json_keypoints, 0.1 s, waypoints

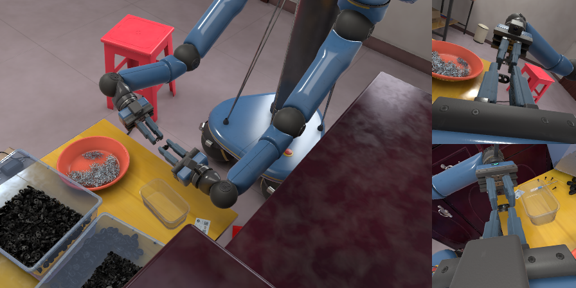R 689 -11 672, 4 96 -27, 98 -9 -18, 15. L 694 40 671, 1 -100 1, -96 -1 27, 22. Camera 1203 610 1522, -54 -42 -73, -68 73 9
{"right": {"points": [684.0, -126.8, 704.1, 672.1, -9.6, 675.3, 706.4, -12.9, 669.0]}, "left": {"points": [692.5, 160.3, 670.2, 673.6, 40.2, 677.1, 713.8, 40.5, 665.8]}}

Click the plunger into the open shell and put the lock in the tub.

{"right": {"points": [684.6, -109.3, 698.5, 675.6, 7.6, 669.0, 704.8, 4.8, 664.1]}, "left": {"points": [692.6, 160.0, 669.7, 677.1, 40.0, 676.2, 710.5, 40.2, 666.7]}}
